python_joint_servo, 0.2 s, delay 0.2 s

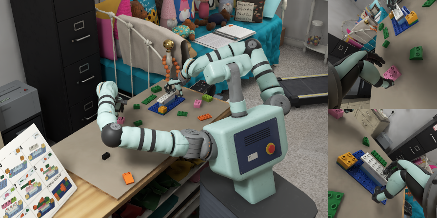R joints 149 46 -110 101 108 -57 82, 581 20 67, 0 0 -100, 93 37 0, 28, tips 13 11 91, 13 67 92, 5 36 62. L joints 103 96 -70 98 135 -71 2, 589 321 60, -1 0 -100, -73 68 1, 50, tips 13 -8 105, 20 -71 106, 6 -71 105. Torso joints 85. Base. Camera -896 1015 1092, 72 -46 -53, -54 -84 -1
right.servo_j([2.597, 0.805, -1.916, 1.759, 1.876, -1.000, 1.429])
right.gripper.move(0.028)
right.move_thumb(0.013, 0.011, 0.091)
right.move_index(0.013, 0.067, 0.092)
right.move_middle(0.005, 0.036, 0.062)
left.servo_j([1.797, 1.677, -1.221, 1.713, 2.356, -1.238, 0.038])
left.gripper.move(0.050)
left.move_thumb(0.013, -0.008, 0.105)
left.move_index(0.020, -0.071, 0.106)
left.move_middle(0.006, -0.071, 0.105)
torso.move(0.085)
base.move(0.000, 0.000, 0.000)

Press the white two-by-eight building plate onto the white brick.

right.servo_j([2.557, 0.783, -1.935, 1.770, 1.798, -0.965, 1.475])
right.gripper.move(0.029)
right.move_thumb(0.012, 0.012, 0.091)
right.move_index(0.013, 0.067, 0.091)
left.servo_j([1.794, 1.670, -1.222, 1.702, 2.358, -1.239, 0.033])
left.move_thumb(0.013, -0.007, 0.104)
left.move_index(0.021, -0.070, 0.106)
